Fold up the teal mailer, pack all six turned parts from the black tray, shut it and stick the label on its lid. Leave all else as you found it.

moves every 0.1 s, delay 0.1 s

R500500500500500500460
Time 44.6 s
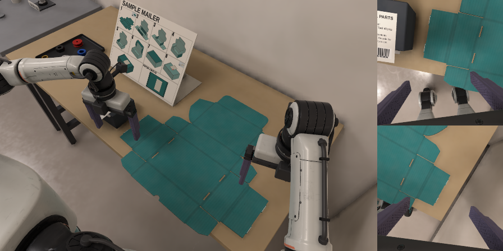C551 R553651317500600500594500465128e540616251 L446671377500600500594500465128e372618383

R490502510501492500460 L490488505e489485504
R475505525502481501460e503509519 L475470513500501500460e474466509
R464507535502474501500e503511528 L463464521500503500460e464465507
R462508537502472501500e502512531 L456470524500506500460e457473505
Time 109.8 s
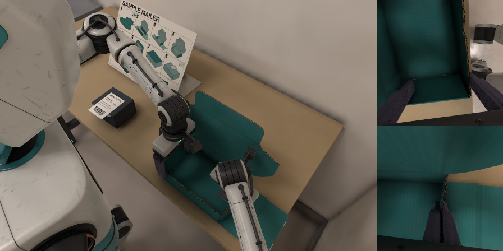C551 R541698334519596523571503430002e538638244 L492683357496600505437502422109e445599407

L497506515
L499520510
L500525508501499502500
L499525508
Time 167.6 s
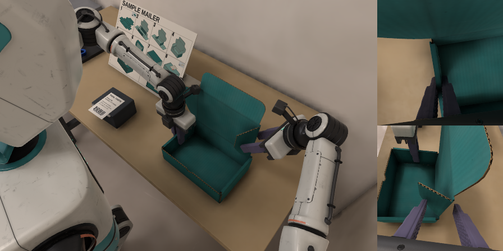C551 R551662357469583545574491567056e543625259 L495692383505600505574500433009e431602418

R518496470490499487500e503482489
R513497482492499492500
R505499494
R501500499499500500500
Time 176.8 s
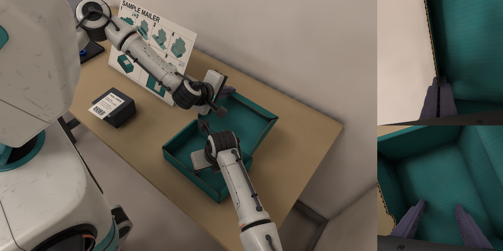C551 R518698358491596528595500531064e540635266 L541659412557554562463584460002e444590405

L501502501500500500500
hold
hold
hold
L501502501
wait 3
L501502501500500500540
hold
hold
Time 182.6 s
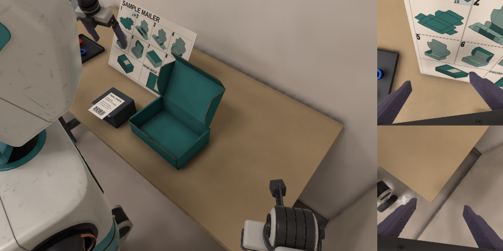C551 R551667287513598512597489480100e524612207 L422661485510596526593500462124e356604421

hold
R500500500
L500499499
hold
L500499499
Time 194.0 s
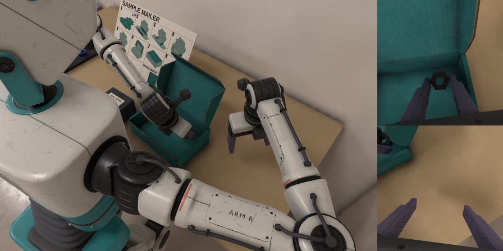C551 R549667360508598515598489518100e555611276 L503691387532588535574500432041e433605415

L499519501
L500510501
L500504500
L499503500
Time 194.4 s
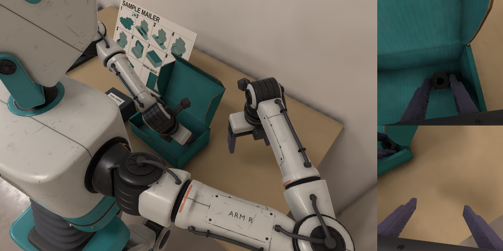C551 R549667360508598516598489518100e555612276 L503697387532588535574500432041e434608414

L500503500500500500515
L500503500500500501510
hold
L500501501
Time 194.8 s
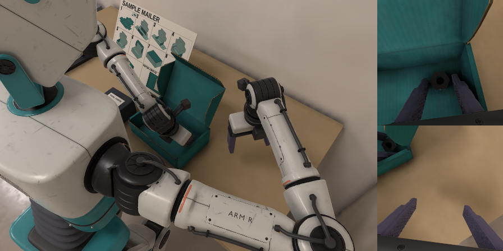C551 R549667360508598516598489518100e555612276 L503697387532588535573501432056e434609414

hold
L500501501500500500500
hold
hold
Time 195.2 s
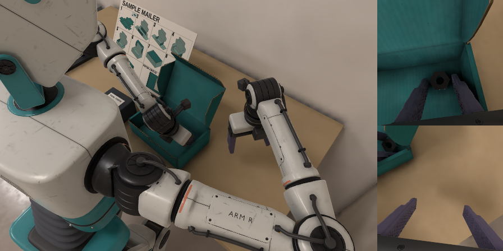C551 R549667360508598516598489518100e555612276 L503697387532588534573500432051e434609414

L500486501
L500470501
L500454500e493472504
L496448502e489470507
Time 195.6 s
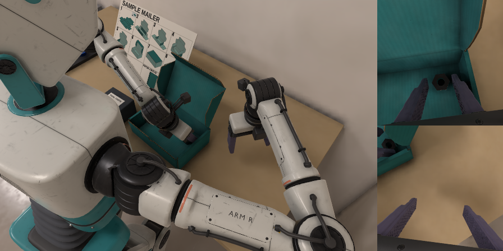C551 R549667360508598516598489518100e555612276 L503688387532588534573500432051e433605415

L478461515e475476519
L458480528e460483530
L448489534e449485533
L447490535e444488530
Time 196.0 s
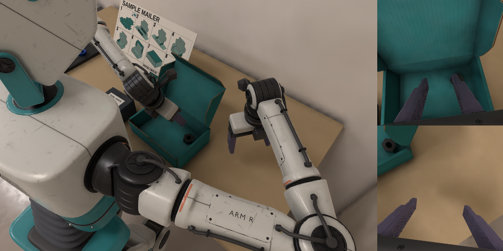C551 R549667360508598516598489518100e555612276 L491673395532588535573500432051e422595422

L447492535e440491526
L448493537500498501521e437493521
L450495541500497501500e434497515
L454498545501496500500e432501510
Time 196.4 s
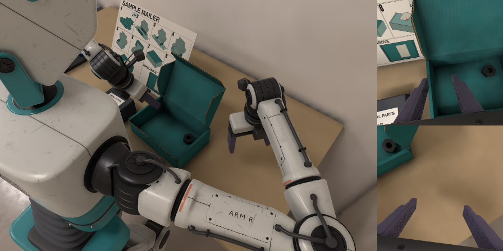C551 R549667360508598516598489518100e555612276 L468669411532588535574499433051e395590434

L456500548501494500500e434505504
L458501549501493500500e438506498
L459502550502493500500e441508493
L459502550502493500500e443511489
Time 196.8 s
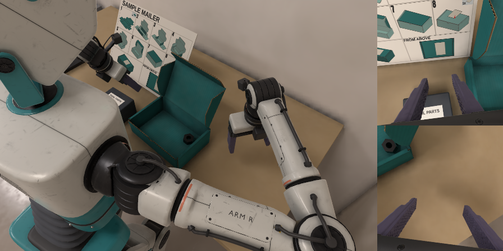C551 R549667360508598516598489518100e555612276 L449669432530587539579499439053e365592436

L459501550502493500500e448511485
L459501550502494500500e455511482
L460501550502494500500e460511481
L460501550501493500500e466511482
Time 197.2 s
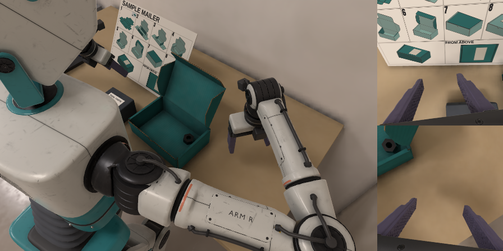C551 R549667360508598516598489518100e555612276 L431670454527586543585500447072e341597429

L460501550501493500500e471511483
L459501550502493500500e476509484
L459501549502493499500e482507486
L460500550502493499500
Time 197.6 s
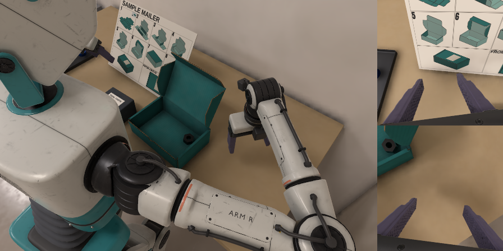C551 R549667360508598516598489518100e555612276 L413670476523585547590500456072e328601422

L460501550502493500500
L459501549502493500500
L459501549502493500500
L459501550502494499500
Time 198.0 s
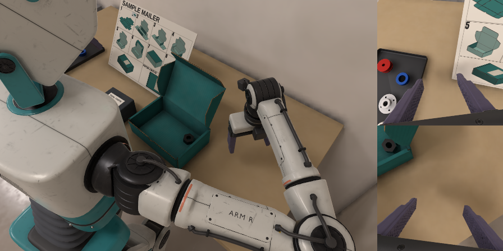C551 R549667360508598516598489518100e555612276 L393671501518584551594500466072e324604418

L460500550502494499500e506497505
L460501549502493500500
L461504549502494500500
L461512547502495500500
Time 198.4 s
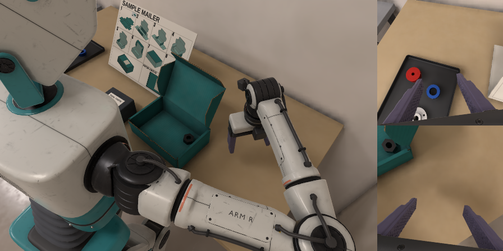C551 R549667360508598516598489518100e555612276 L375672523514583554597500475072e328604422

L463525541502496500500
L468533533
L481523520
hold
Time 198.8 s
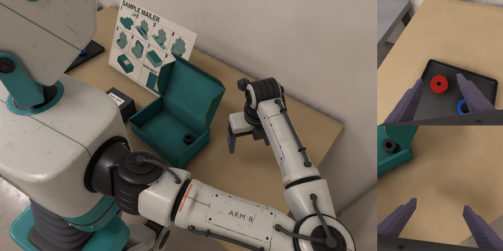C551 R549667360508598515598489518100e555612276 L361683537513582556598500478072e336610428

hold
hold
L500501500
hold
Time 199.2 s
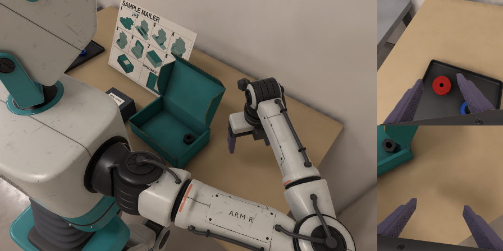C551 R549667360508598516598489518100e555612276 L361683537512582556598500478072e336610428

L500509500500497500500
L500524500500493500500
L501531500500492500500e510507506
L501527500e510506506
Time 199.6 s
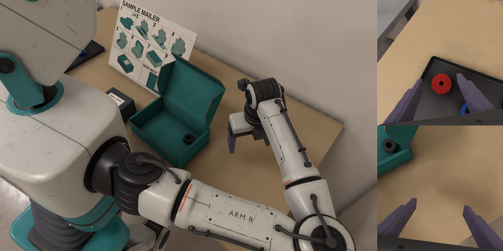C551 R549667360508598516598489518100e555612276 L361690537509582557599500485072e337611429

L500517500
L500509500
L500503500500500500460
L500501499500500500460
